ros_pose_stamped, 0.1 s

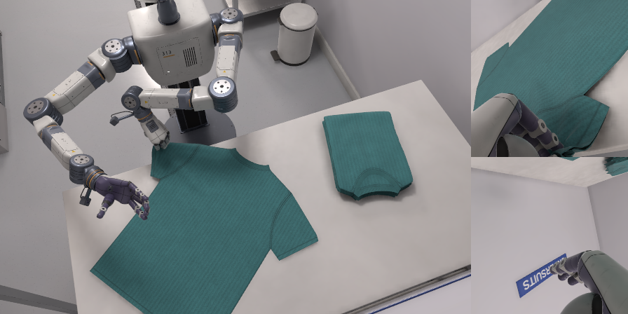R 732 -303 375, 89 7 44, 16 88 -45, 96, tips 15 -12 123, 21 106 124, 4 106 125, -13 107 122, -28 104 102. L 377 -185 84, 0 0 -100, -94 -34 0, 0, tips 16 -35 124, 22 -49 125, 3 -46 125, -12 -47 122, -27 -49 109. Base. Camera 1152 -85 1333, -45 12 -89, 32 95 -4
right_pose: {position: {x: 0.7318, y: -0.3035, z: 0.3750}, orientation: {x: -0.156, y: 0.504, z: -0.189, w: 0.828}}
right_gripper: {position: 0.0960}
right_thumb: {thumb_x: 0.0150, thumb_y: -0.0121, thumb_z: 0.1231}
right_index: {index_x: 0.0211, index_y: 0.1057, index_z: 0.1242}
right_middle: {middle_x: 0.0040, middle_y: 0.1064, middle_z: 0.1253}
right_ring: {ring_x: -0.0125, ring_y: 0.1067, ring_z: 0.1216}
right_little: {little_x: -0.0281, little_y: 0.1044, little_z: 0.1022}
left_pose: {position: {x: 0.3766, y: -0.1854, z: 0.0844}, orientation: {x: -0.820, y: 0.573, z: 0.001, w: 0.001}}
left_gripper: {position: 0.0000}
left_thumb: {thumb_x: 0.0156, thumb_y: -0.0353, thumb_z: 0.1238}
left_index: {index_x: 0.0215, index_y: -0.0489, index_z: 0.1252}
left_middle: {middle_x: 0.0026, middle_y: -0.0461, middle_z: 0.1246}
left_ring: {ring_x: -0.0124, ring_y: -0.0468, ring_z: 0.1220}
left_little: {little_x: -0.0273, little_y: -0.0486, little_z: 0.1095}
base: {forward: 0.0000, left: 0.0000, turn_left: 0.000}

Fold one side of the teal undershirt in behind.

right_pose: {position: {x: 0.7503, y: -0.3648, z: 0.3142}, orientation: {x: 0.062, y: 0.633, z: -0.119, w: 0.762}}
right_thumb: {thumb_x: 0.0149, thumb_y: -0.0120, thumb_z: 0.1231}
right_ring: {ring_x: -0.0126, ring_y: 0.1067, ring_z: 0.1216}
right_little: {little_x: -0.0281, little_y: 0.1043, little_z: 0.1022}
left_pose: {position: {x: 0.3764, y: -0.1855, z: 0.0842}, orientation: {x: -0.820, y: 0.572, z: 0.002, w: 0.000}}
left_thumb: {thumb_x: 0.0202, thumb_y: -0.0729, thumb_z: 0.1040}
left_index: {index_x: 0.0180, index_y: -0.0264, index_z: 0.1133}
left_middle: {middle_x: 0.0055, middle_y: -0.0366, middle_z: 0.1189}
left_little: {little_x: -0.0280, little_y: -0.0495, little_z: 0.1094}
base: {forward: -0.0001, left: 0.0000, turn_left: 0.000}
